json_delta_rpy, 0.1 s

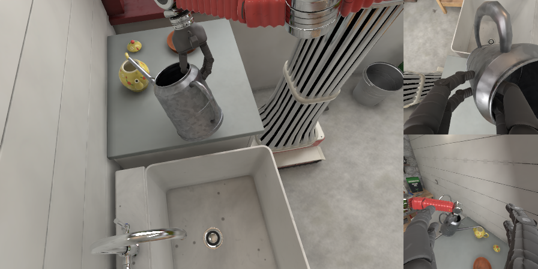R 446 -172 1561, 73 64 -24, 67 -74 7, 126, tips 18 -74 147, 18 74 147, -18 74 147, -18 -74 147. L 563 190 1145, -23 41 -88, 97 19 -16, 0, tips 18 15 145, 18 1 143, -18 0 144, -18 12 143. Camera 626 667 1713, -4 -44 -90, -98 17 -4

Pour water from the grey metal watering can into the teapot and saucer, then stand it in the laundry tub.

{"left": {"position": {"x": 0.2, "y": 0.1, "z": 1.3}}}
